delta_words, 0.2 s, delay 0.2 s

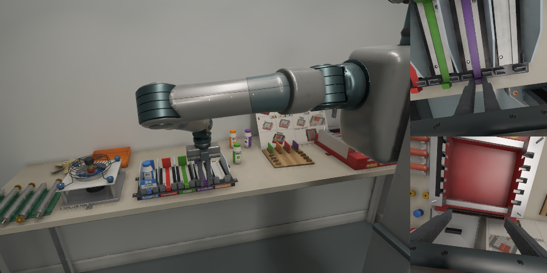R 738 432 1274, 0 100 0, -98 0 -18, 128. L -31 558 867, 0 100 1, 98 0 17, 17. Base. Camera 601, -2 38 93, 100 6 0

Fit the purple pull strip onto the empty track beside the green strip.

R right 0 tipaway 0 L away 1 open 15 B500500500
